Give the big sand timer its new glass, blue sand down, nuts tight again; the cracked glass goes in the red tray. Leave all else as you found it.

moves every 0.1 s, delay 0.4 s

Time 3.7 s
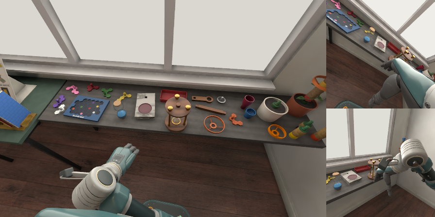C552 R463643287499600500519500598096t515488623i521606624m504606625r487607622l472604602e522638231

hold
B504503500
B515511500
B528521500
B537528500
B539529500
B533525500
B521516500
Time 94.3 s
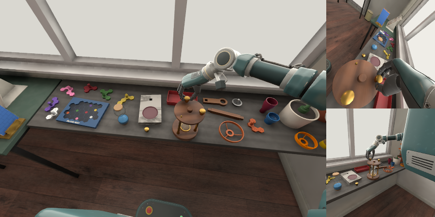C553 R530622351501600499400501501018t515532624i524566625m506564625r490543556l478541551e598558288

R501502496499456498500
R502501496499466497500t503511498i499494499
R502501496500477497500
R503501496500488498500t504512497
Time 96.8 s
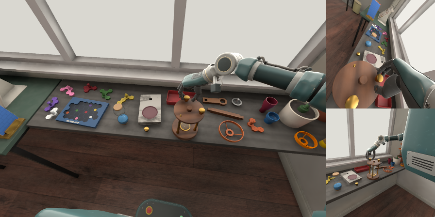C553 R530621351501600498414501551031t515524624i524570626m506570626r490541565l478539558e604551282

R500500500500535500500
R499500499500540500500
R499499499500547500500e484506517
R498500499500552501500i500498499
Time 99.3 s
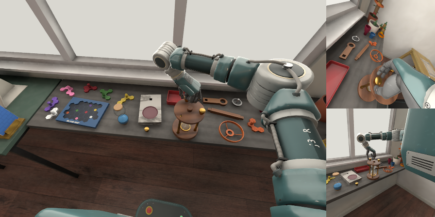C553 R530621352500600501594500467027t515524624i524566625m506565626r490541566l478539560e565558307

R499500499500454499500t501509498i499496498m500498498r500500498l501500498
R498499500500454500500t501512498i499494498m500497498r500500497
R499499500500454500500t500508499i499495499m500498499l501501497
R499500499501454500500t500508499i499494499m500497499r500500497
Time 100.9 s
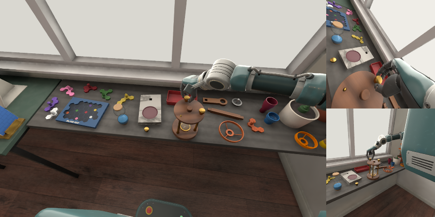C553 R529621352499600498438501579018t515529624i524563626m506561625r490541557l479541552e605550281

R499502498500452500500
R500502497499454500500
R500502497498454499500
R500501497499453498500
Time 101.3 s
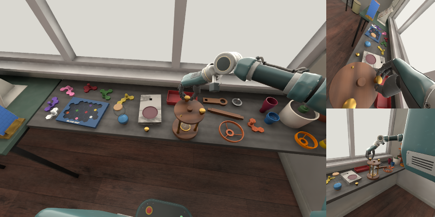C553 R529621352501600500402501520018t515529624i524563626m506561625r490542556l478542551e599560287

R500502497499453498500
R500501497499460499500
R500501497498469499500
R500501497499481499500
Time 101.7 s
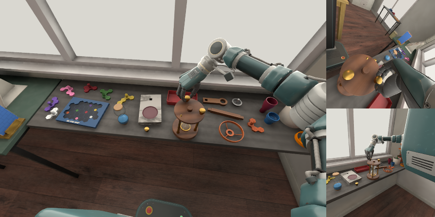C553 R529621352501600501412501453018t515529624i524562626m506561625r490542556l478542551e585564298

R501501498499492499500
hold
hold
R500501498499501499500t502507499i499495499m500496499r500501500
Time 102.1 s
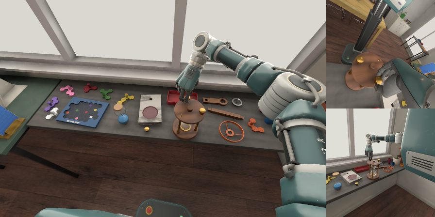C553 R529621352500600501449501414018t514528624i524562625m506560625r490542556l478542551e573564304

R499501498499503499500t501502500i500498500m500499500r500501500
R500501498499505499500t500499500i500501500m500501500r500499500
R500501498499508499500t500499500i500501500m500501500r500499500
R500501498499518500500t500498500i500502500m500502500e514500494
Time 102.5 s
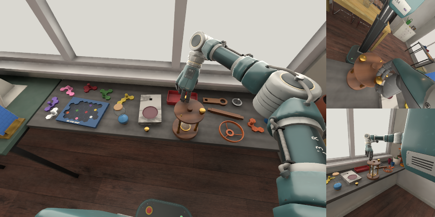C553 R529621352500600501452501412018t514528624i524562625m506560625r490542556l478542551e573564304

R499500498499529501500t500498500i500503500m500502500
R500498498499541501500t500496500i500506500m500507500r500500502l500499501
R500498499498551501500t501498500m500507500r500501504l500499503e542504475
R499499499498555501500t501500500i499503500m500505500r500499505l501498504
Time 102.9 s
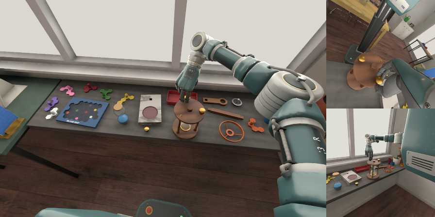C553 R529621352501600501444501417022t514526624i524563626m506562625r490542556l478542551e576564302

R498499498499555501500m500501500r500499503l501499505
R498498498499551501500r500498504l500499503e533491473
R499498499500546501500r500498503l500500502e524480480
R499499499500542501500r500499503l500500502
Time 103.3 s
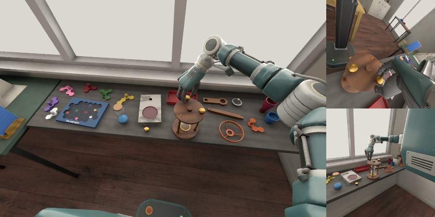C553 R529621352501600499405501468031t514523624i524569626m506569626r490542559l478540553e592565292

R498499499500539501500r500500502
R498499499500536501500l501500502
R499500498499535501500r500501501e504497496
R499500498499536501500r500501501
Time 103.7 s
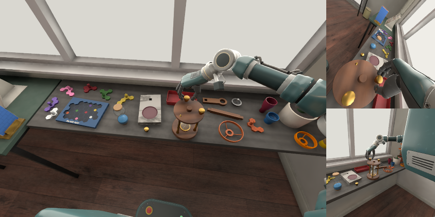C553 R529621352501600499408502539030t515524624i523569626m506570625r490539563l478539557e604558283

R499501499500537500500l500500501
R498499500500539500500
R498499500500544500500
R499500500500549500500
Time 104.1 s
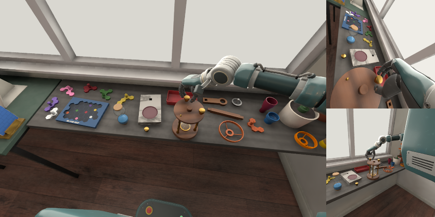C553 R529621351499600498442501581030t515524624i523569626m506570625r490540565l479539559e606554281

R499500499500552500500
R499500499500554500500e463508529
R499500499499555500500
R498500498499555500500e456505527
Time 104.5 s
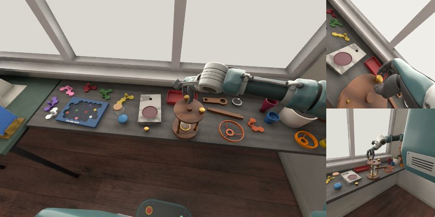C553 R529620352498600499500501600030t515524624i523569626m506570625r490540566l479539560e599557287

R498501497499555500500e456487525
R499499498499555500500
R499498499498555500500
R499499498498551500500
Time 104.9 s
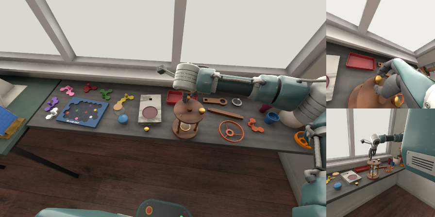C553 R529621352497600501572501569030t515524624i523569626m506570625r490540566l479539560e584561299

R498499499499539500500
R498498499500526500500
R499499499500512500500
hold
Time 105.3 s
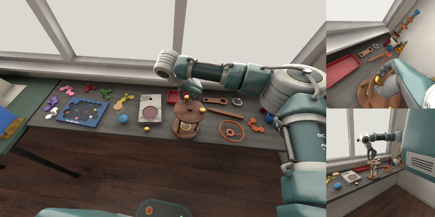C553 R530620351499600501600501495030t515524624i523569626m506570625r490540566l479539560e569560305

R499500499500500500500
hold
Rt500504500i500495500m500496500
R498499500500498500500t500505500i500494500m500495500
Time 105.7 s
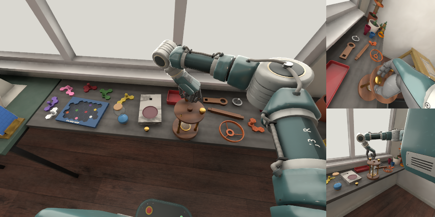C553 R530620352500600501593500463030t515524624i523569626m506570625r490540566l479539560e565557307

R497499500501493500500t500505500i500493500m500495500
R498500500501483500500t500499500i500493500m500495500
R499500500500473499500i500498499m500495500
R499500499500464499500t500501500i500496499m500499500
R499500500501457500500t501507499i499495498m500499499l500500499
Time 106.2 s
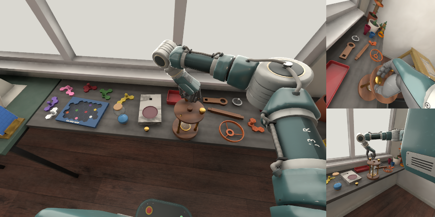C553 R529620352500600501594501465023t515527625i524565626m506566625r490540566l479539560e565557307

R499499500501454500500t501511498i499492498m500497498r500500497l500500497
R499500500500454499500t501509498i499493498l501500497
R499500500500454499500r500500497
R498500500500454500500r500500497l501501498
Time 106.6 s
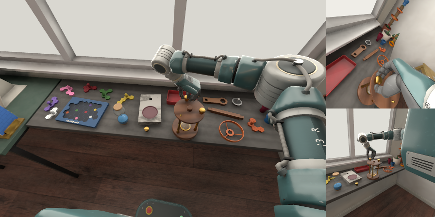C553 R529620352499600501600501509021t515527625i524564626m506562626r490540566l479539560e573553304

R499500499500454500500l501500498
R499500499501454500500r500500497l500500498
R498500499501454500500m500498499r500500497l500500498
R498500499500454499500t501509498i499493498m500497499l500500498
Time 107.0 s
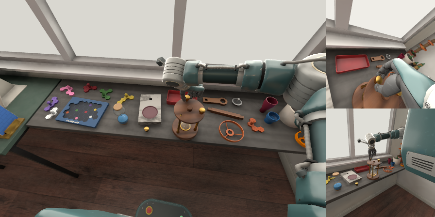C553 R529620352499600501576501565019t514528624i524563626m506562625r490540563l479539557e583550300

R498500499500454499500t501510498i499492498r500501498l500501498
R498500499500454500500t502511497m500496498r500501498l500501498
R499501499500454501500
R498500499499457502500r499501499l500501499
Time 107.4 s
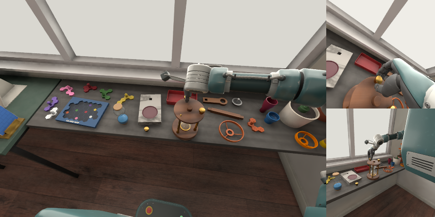C553 R529620352498600499508501600019t515529624i524563626m506562625r490540559l479540554e599550287

R497500499498459503500i498491497
R497501499500455501500
R498501499503450499500m500496499r500502499
R498501498503449499500
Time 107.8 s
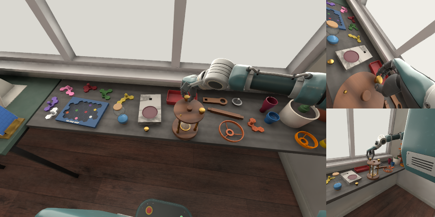C553 R529620352499600498443501582018t515529624i525563626m506562625r490541557l478541552e604549282

R498501498502451499500
R498501498501453499500
R498501498500453499500
R499501498500453499500
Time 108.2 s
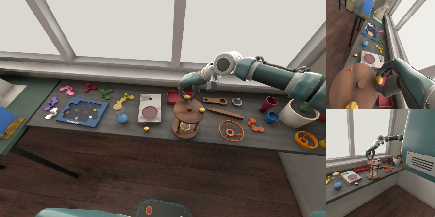C553 R529621352500600498404501528018t515529624i524562626m506561625r490543556l478542551e600560287

R499501498500453498500
R499501498500456498500
R499501498500464498500
R499501498500475498500
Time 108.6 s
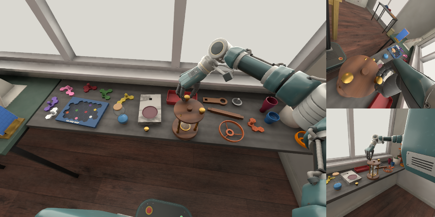C553 R529621352500600499409500459018t515528624i524562626m506561625r490543556l478542551e586564297

R499501498500488498500t500512497i499492498m500498499
R499501498500496499500
hold
R499501499
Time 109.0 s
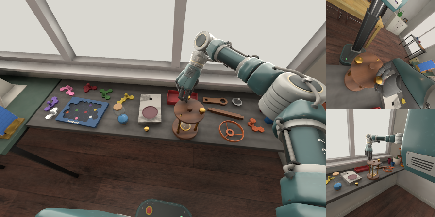C553 R529620352500600500446500416018t516528624i524562626m506561625r490543556l478542551e572564304

hold
hold
R499500499500500500500
hold
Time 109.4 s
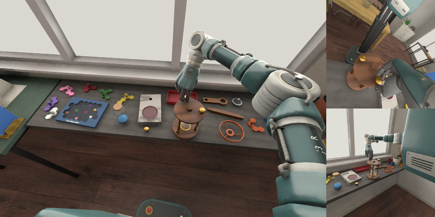C553 R529620352500600500452500412018t515528624i525562626m506561625r490543556l478542551e571564304

hold
hold
R499500499500501498500t500509498i499494499m500499500
R499501498500502498500t500503500i499498500
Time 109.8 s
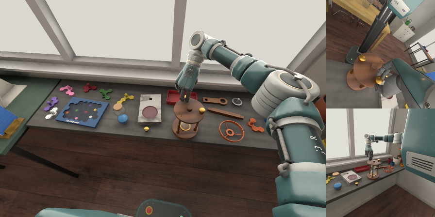C553 R529620352499600499452499412018t515528624i525562626m506561625r490543556l478542551e571564304

R499501498501504499500t500499500i500501500m500501500
R500501499500508499500t500499500
R500501499500518500500t500499500i500502500m500502500
R500500499500529500500t501498500i500503500m500503500
